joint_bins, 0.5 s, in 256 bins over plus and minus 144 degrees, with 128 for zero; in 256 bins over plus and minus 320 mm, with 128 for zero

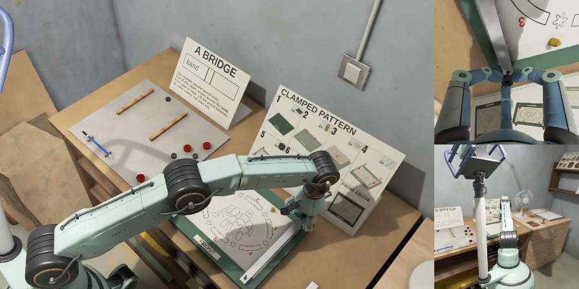R joints 30 50 44 6 76 -76, 565 -327 51, 0 1 -100, 70 71 0, 15, tips 0 -15 132, 14 9 132, -13 6 131. Torso joints 149. Base. Camera -50 -574 1147, 44 45 -78, 72 -70 1

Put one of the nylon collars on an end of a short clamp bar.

128 128 128 128 128 128 1 128 128 128 128 128 128 128 129 128 128 128 128 128
